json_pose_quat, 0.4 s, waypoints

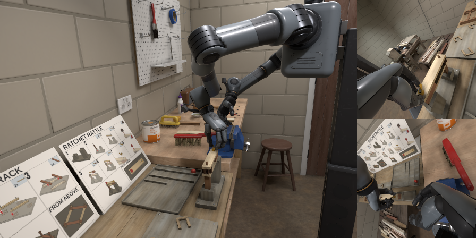R 365 31 209, -60 74 -29, 64 23 -73, 23, tips 17 27 123, 25 67 125, 6 67 124, -14 67 121. L 351 232 142, 1 1 -100, 95 -32 0, 20, tips 17 -28 124, 25 -65 124, 6 -65 125, -13 -40 67. Base. Camera -35 1103 538, 52 -81 -28, -85 -53 -5
{"right": {"position": [0.365, 0.031, 0.209], "rotation": [0.595, -0.620, -0.511, -0.007], "gripper": 0.023, "thumb": [0.017, 0.027, 0.123], "index": [0.025, 0.067, 0.125], "middle": [0.006, 0.067, 0.124], "ring": [-0.014, 0.067, 0.121]}, "left": {"position": [0.351, 0.232, 0.142], "rotation": [0.003, -0.812, -0.583, -0.008], "gripper": 0.020, "thumb": [0.017, -0.028, 0.124], "index": [0.025, -0.065, 0.124], "middle": [0.006, -0.065, 0.125], "ring": [-0.013, -0.040, 0.067]}, "base": [0.000, 0.000, 0.000]}

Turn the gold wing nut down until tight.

{"right": {"position": [0.365, 0.031, 0.210], "gripper": 0.024, "thumb": [0.017, 0.028, 0.123], "ring": [-0.015, 0.068, 0.121]}, "left": {"position": [0.349, 0.236, 0.141], "rotation": [0.007, -0.989, -0.146, -0.008], "gripper": 0.018, "thumb": [0.017, -0.029, 0.123], "index": [0.025, -0.065, 0.125]}}
